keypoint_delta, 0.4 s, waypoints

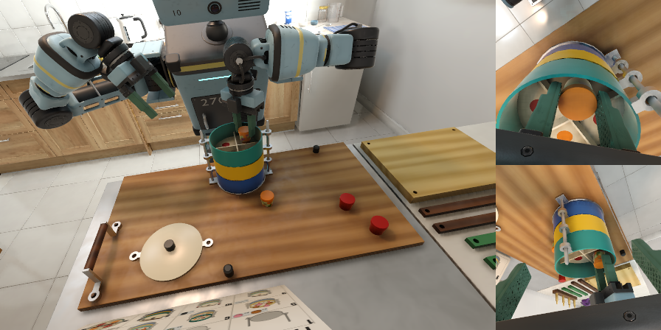R -254 271 587, 52 85 -7, 14 0 99, 110. L -35 376 589, 0 100 0, 81 0 -59, 37. Base. Camera 1410, -5 66 75, 100 7 0

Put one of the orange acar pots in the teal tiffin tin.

L500512500512500491487500509
